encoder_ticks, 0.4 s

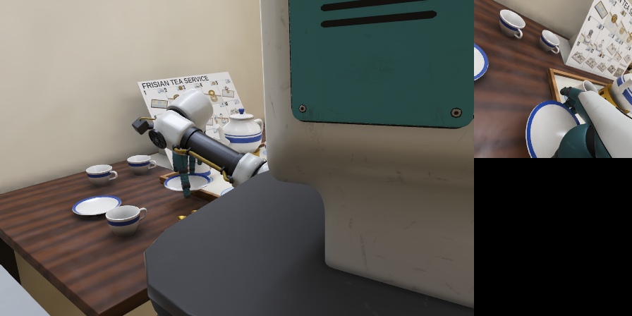R joints 20 10 92 -15 -82 42, 524 -364 61, 1 0 -100, 71 -70 1, 96, tips 13 -2 125, 25 133 108, 4 118 123, -13 116 119, -35 118 91. Torso joints 330. Base. Camera -53 308 396, 51 -81 -30, -85 -53 -2
2280,2164,3093,1872,1116,2531,96,13,-2,125,25,133,108,4,118,123,-13,116,119,-35,118,91,330,0,0,2048

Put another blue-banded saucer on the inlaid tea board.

2113,2393,3234,2091,1141,2592,96,12,9,127,25,133,109,4,112,125,-13,111,121,-35,119,90,330,0,0,2048
